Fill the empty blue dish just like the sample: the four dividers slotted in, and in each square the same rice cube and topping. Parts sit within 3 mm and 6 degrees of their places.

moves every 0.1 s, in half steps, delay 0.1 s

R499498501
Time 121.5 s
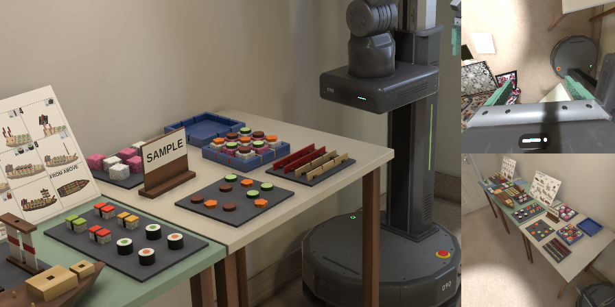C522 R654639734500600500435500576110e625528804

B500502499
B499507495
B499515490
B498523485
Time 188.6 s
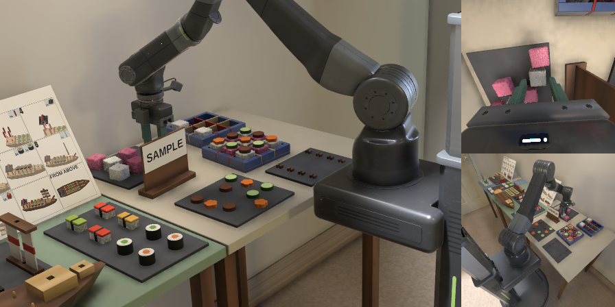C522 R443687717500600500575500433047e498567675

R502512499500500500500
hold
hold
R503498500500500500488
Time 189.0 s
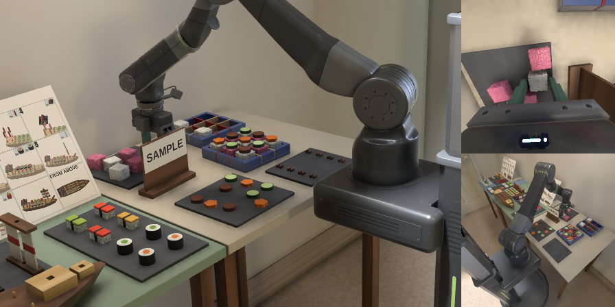C522 R443689717500600500574500433047e498568675

hold
hold
hold
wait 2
R502458499
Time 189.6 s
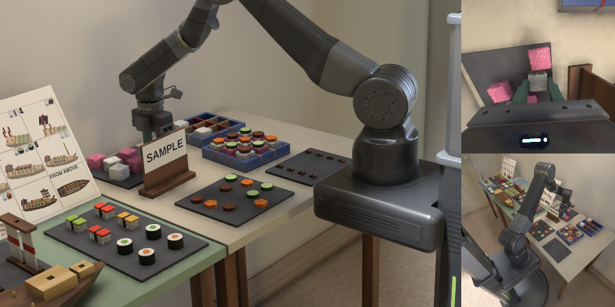C522 R443689717500600500574500433038e498568675

R507422505
R530426532500502500500
R554454564
R570470587500504500500
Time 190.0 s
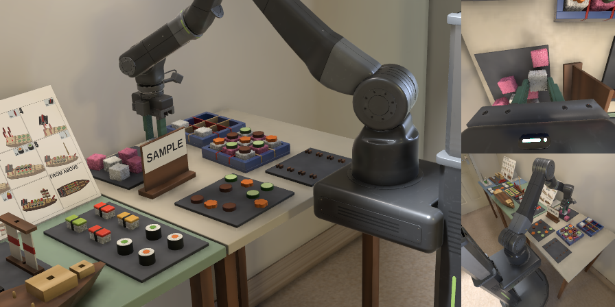C522 R447676721500600500574500433038e505560677

R578478596
R581486600500504500500
R582492601
R583498600500502500500
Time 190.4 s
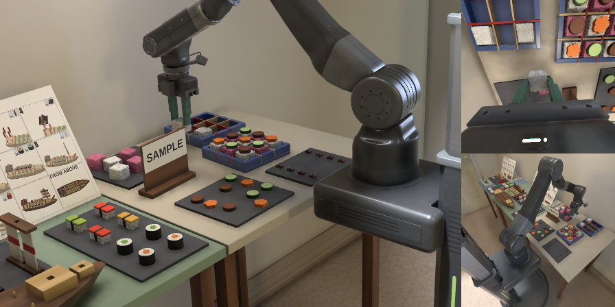C522 R464673743500600500572500431038e514558689

R583504600502504499500
R580512600502504499500
R577520595
R567524580500502500500
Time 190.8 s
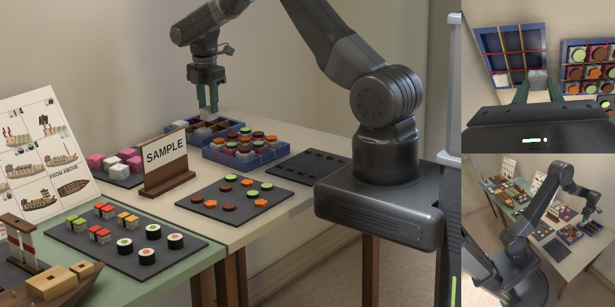C522 R482675765500600499571500429038e522563702

R549522558
R526512531503502500500
R509504508
hold
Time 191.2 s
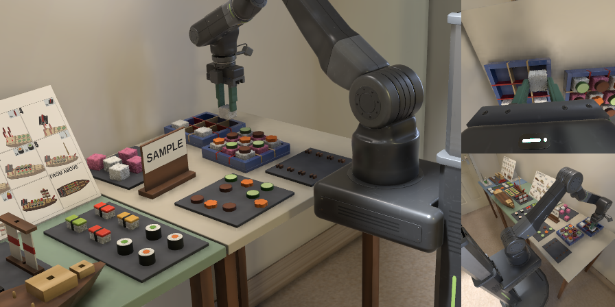C522 R491679776500600500570500428038e524567708

hold
hold
hold
R499498496
R497496497
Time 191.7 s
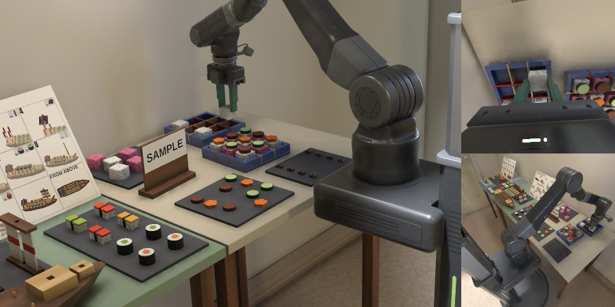C522 R491679776500600500570500428038e524566708

hold
R500498497
hold
hold
R500518497
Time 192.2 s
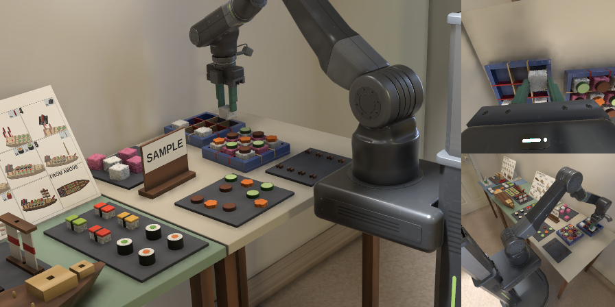C522 R490679776500600500570500428038e524566708

R502536499
R502540499
R502532499
R502522496
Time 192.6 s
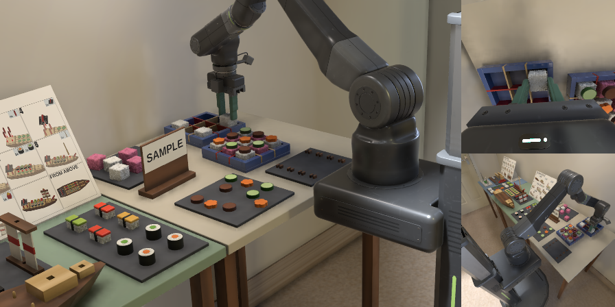C522 R490687776500600500570500428038e522571710

R502512496500500500503
R500504497
hold
hold
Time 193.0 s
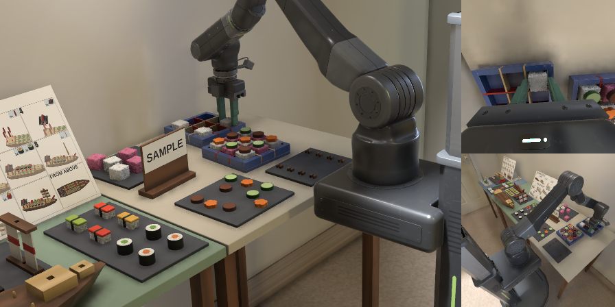C522 R490689776500600500570500428041e522572710

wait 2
R502478499
R496458495500496500506
R470460473500482500500
R438472448500466500500
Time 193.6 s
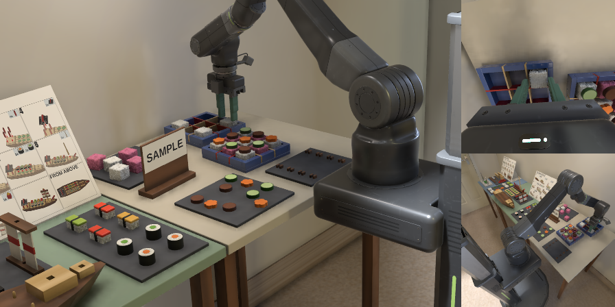C522 R489683775500600500572500430041e522568707

R420480432500456500500
R413484424500452500500
R409486422500450500500
R409488422500448500500
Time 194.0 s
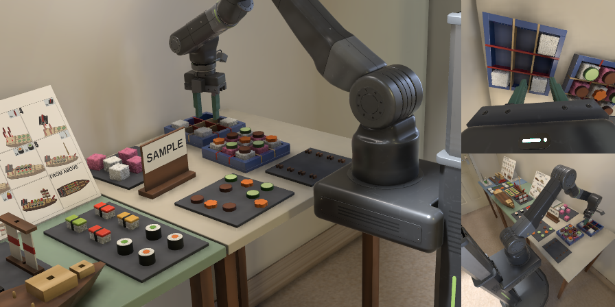C522 R471679760500600500591500458047e513566697

R409490422500448500500
R409492422500450500500
R409494422500450500500
R407496424498450501500
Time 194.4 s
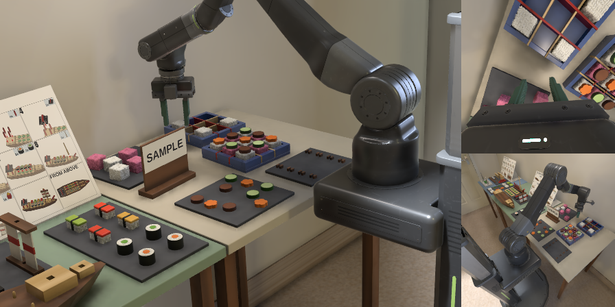C522 R450677743500600500600500497047e504568686

R410498424498450501500
R410500424500448500500
R409504422500448500500
R412508425498452501500
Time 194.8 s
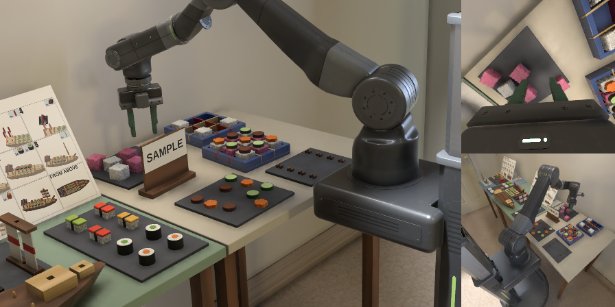C522 R430678726501600500593499536047e493575677

R426510437498458501500
R445510452500468503500
R471506475501482502500
hold
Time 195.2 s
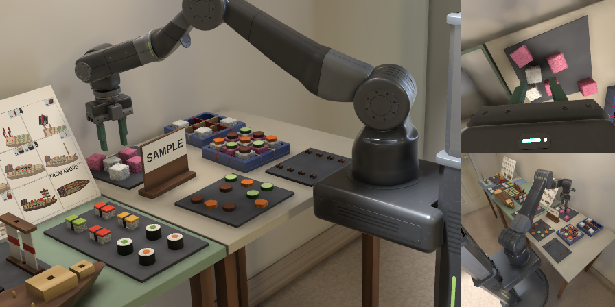C522 R414680713500600500579500561047e487582671

hold
hold
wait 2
R504498502
hold
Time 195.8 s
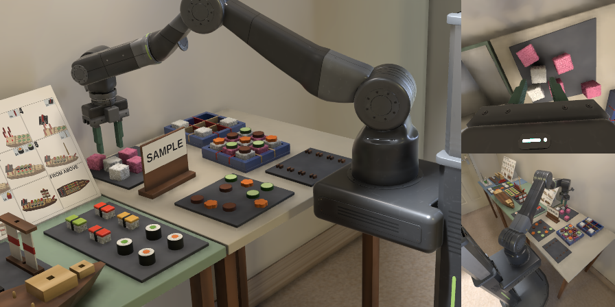C522 R414680713500600500579500562047e487582671

R504498502
hold
hold
hold
R503522500
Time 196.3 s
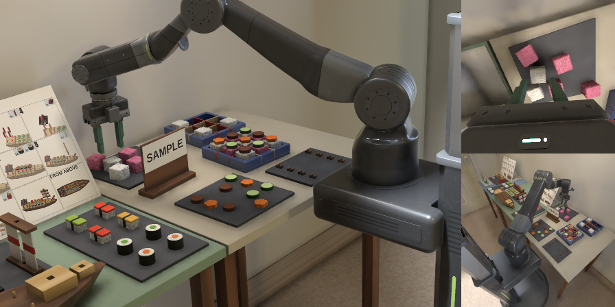C522 R414680714500600500579500562047e487582671

R503544500498502501500
R503542500
R502524499500500500500
R503512497
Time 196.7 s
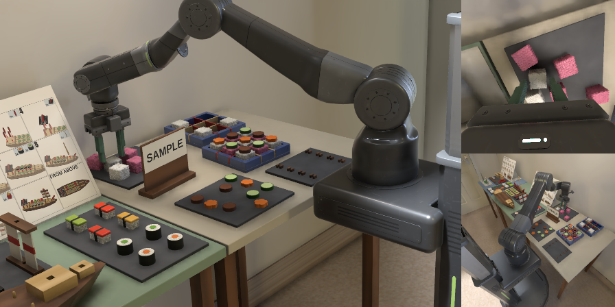C522 R414688714500600500579500561047e485586672

hold
hold
R501496502500500500488
hold
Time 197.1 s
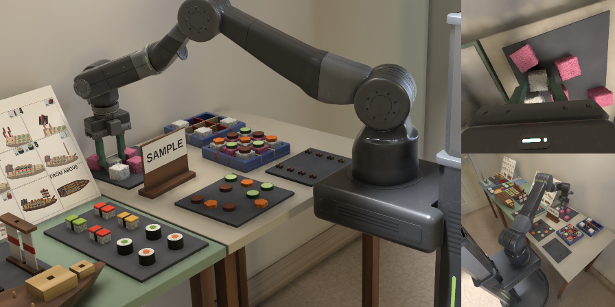C522 R414689713500600500579500561047e485587672

R503498500
hold
hold
hold
R503458500
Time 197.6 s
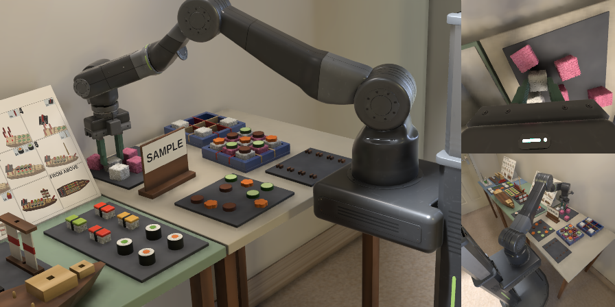C522 R414689714500600500579500561038e485587672

R507422505
R528432534
R551468564500498500500
R563482588500496500500
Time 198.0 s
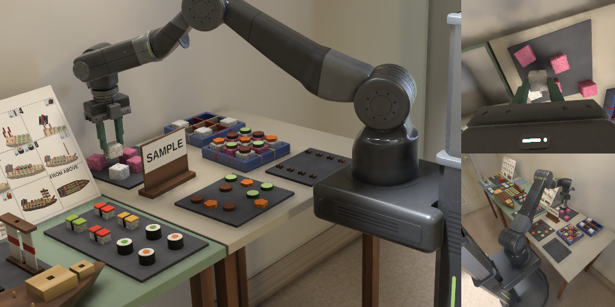C522 R418677719500600500579500561038e490579675

R571486594500496500500
R574488597500496500500
R574492597500496500500
R574494597500496500500
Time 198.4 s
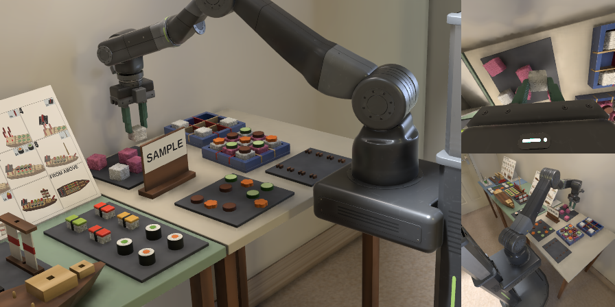C522 R433675740500600500577500564038e498576687

R574496598500496500500
R574498598500496500500
R574500598500496500500
R574504598502496499500
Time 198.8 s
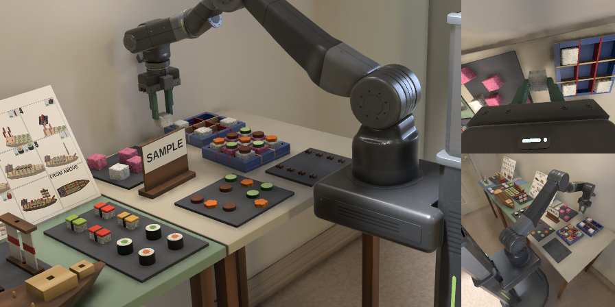C522 R449675761500600499575501566038e506578699

R574504598503496500500
R572508596501496502500
R570510593500496500500
R560512578
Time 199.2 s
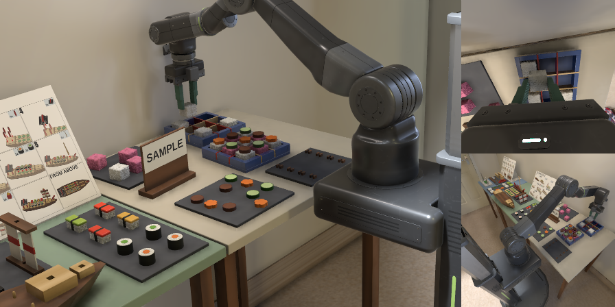C522 R465676783499600499573501569038e513585712

R546512558502498499500
R526506531
hold
hold
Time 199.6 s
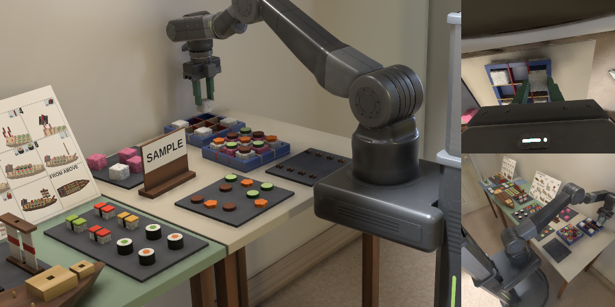C522 R474679794500600500572500570038e515590717

hold
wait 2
R500498497
R499498496
hold
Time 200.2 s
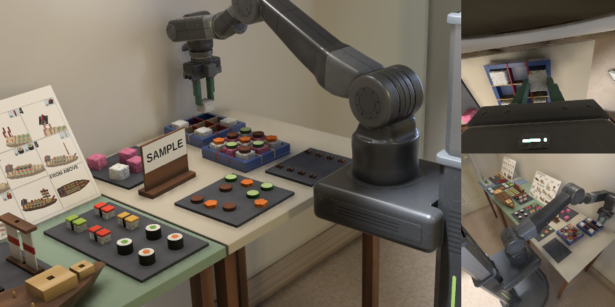C522 R473679794500600500572500570038e515589717

hold
hold
R502518499
R500536500
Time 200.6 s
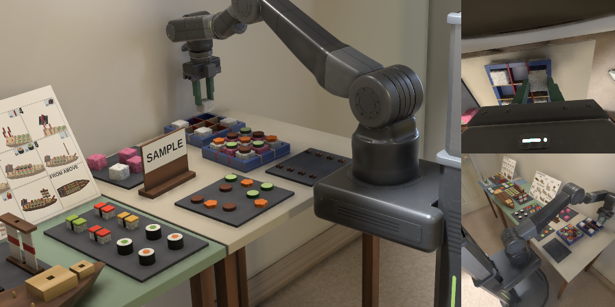C522 R473680794500600500572500570038e515590717

R500540500
R502532499
R502522496
R500512497501500502503
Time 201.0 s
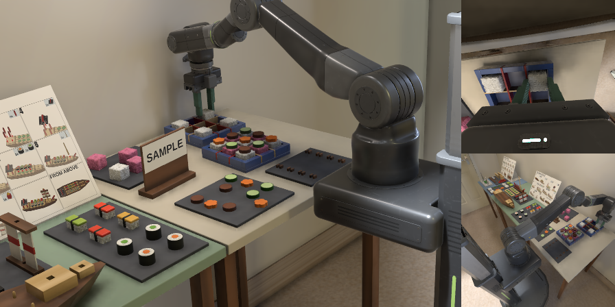C522 R473688794500600500572500570038e514594718

hold
hold
hold
hold
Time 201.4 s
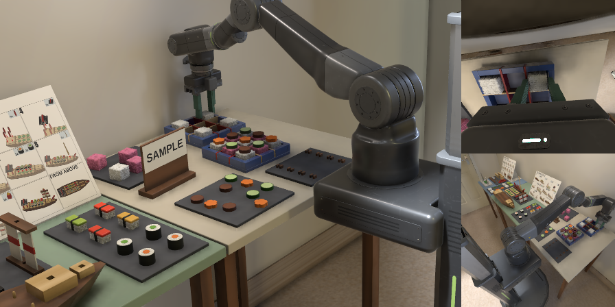C522 R473689794500600500572500570041e514594718

R502498499
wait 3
R500476497
R498456491500500500506
R489456459500498500500
R479470421500496500500
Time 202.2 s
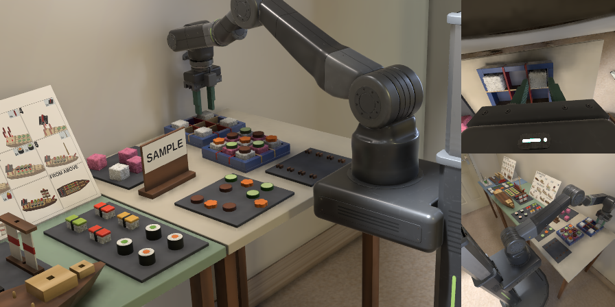C522 R473683793500600500572500570041e514588715

R471476397500494500500
R466480385500492500500
R465484380500492500500
R465488380499494498500
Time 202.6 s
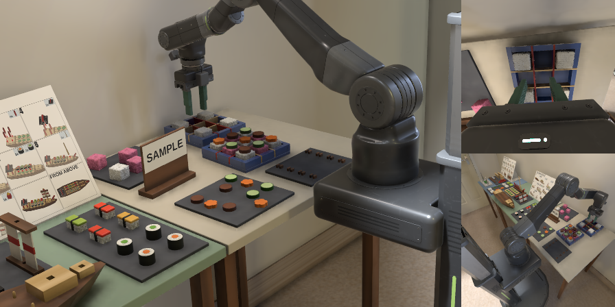C522 R466678770499600500568500573047e512572701

R467492382499494498500
R467496382500492500500
R468502381498492501500
R469506385498494501500
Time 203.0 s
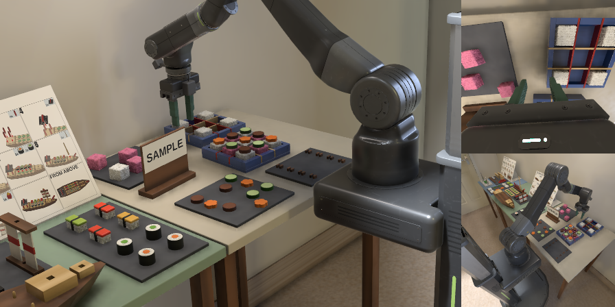C522 R458677743500600501564500577047e508563686

R473510402500494500500
R480512426
R491508461
R498502488498498501500
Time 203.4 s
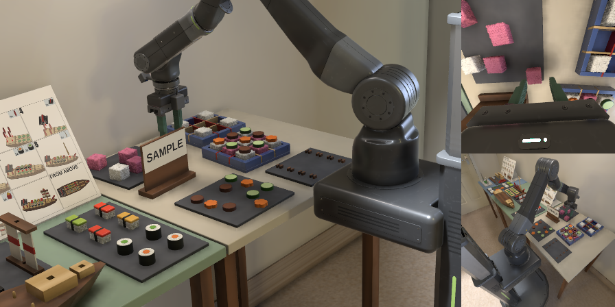C522 R452680724500600501561499579047e505560678

hold
hold
R503498500
hold
R503498500
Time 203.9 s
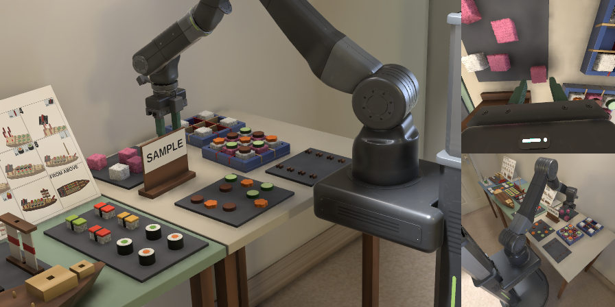C522 R452680724500600500561500580047e505560678

R504498502
hold
hold
hold
R502524499
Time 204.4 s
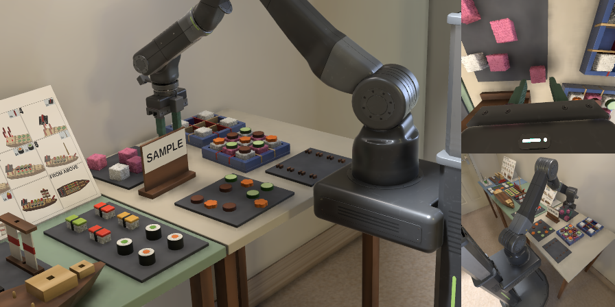C522 R453680724500600500561500580047e505560678

R502546499
R500542500
R503526500
R503512500
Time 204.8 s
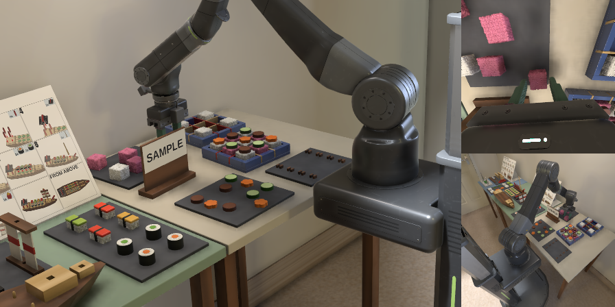C522 R452689724500600500561500580047e502565680

hold
hold
R502498499500500500488
hold
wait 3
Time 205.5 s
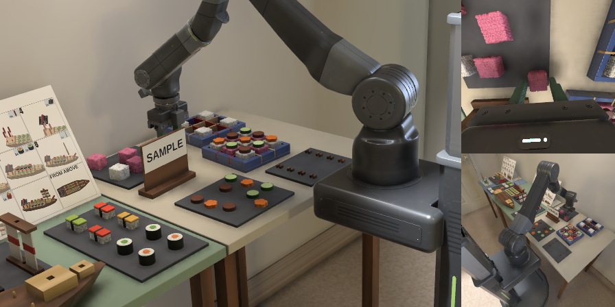C522 R452689724500600500561500580043e502565680

hold
hold
hold
R503458500
R505422506
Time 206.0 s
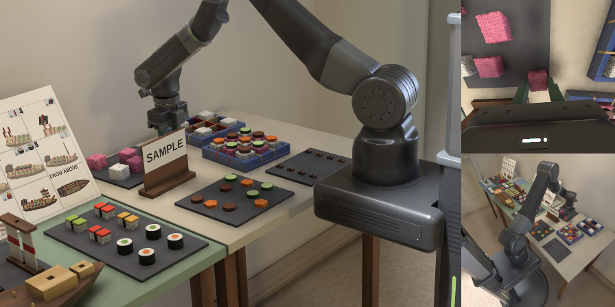C522 R452686724500600500561500580038e503564679

R512428537500504500500
R520458574500508500500
R528480602500510500500
R532490614500512500500
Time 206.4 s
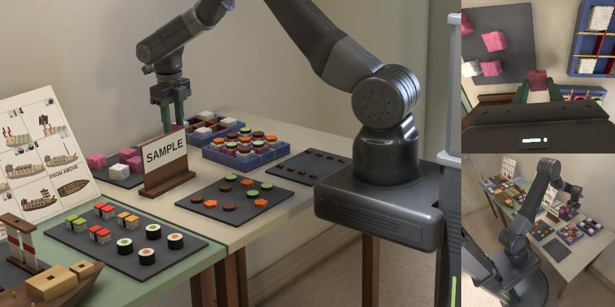C522 R456675739500600500564500576038e509561685

R532498616500512500500
R531508612500510500500
R527516595500510500500
R522520570502508499500
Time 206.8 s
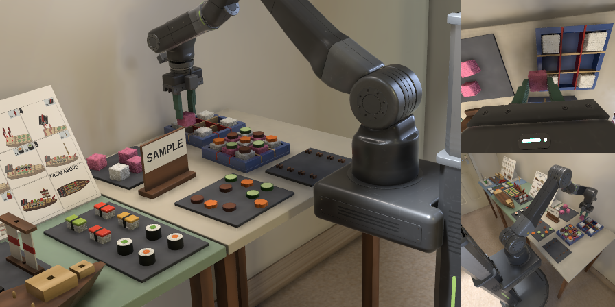C522 R463677763500600499571501571038e511571699

R512512537503504500500
hold
hold
hold
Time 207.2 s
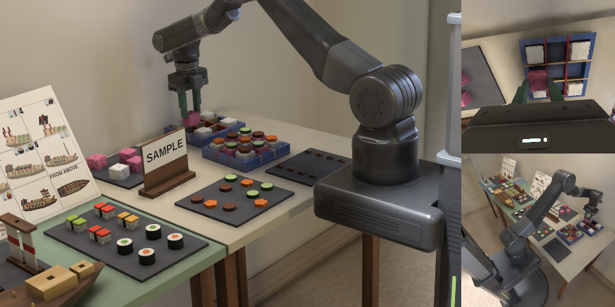C522 R464679768500600500572500569038e511573702

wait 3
R499498498
hold
R500500497
hold
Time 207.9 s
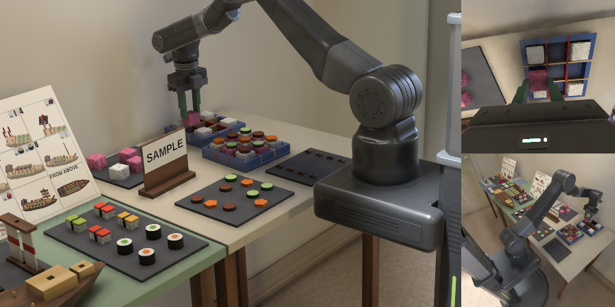C522 R464679768500600500572500569038e511574702

R502498499
R502508499
R502526499
R500538497
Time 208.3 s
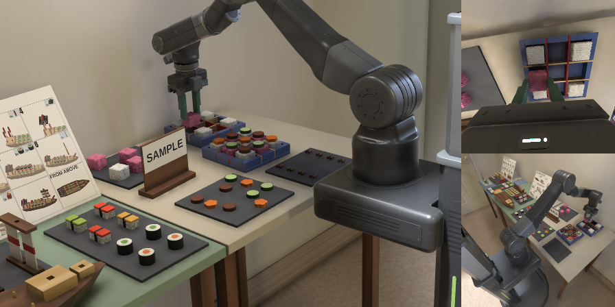C522 R464682768500600500572500569038e510575703

R499536498
R502526499
R502516499
R502508499500500500503
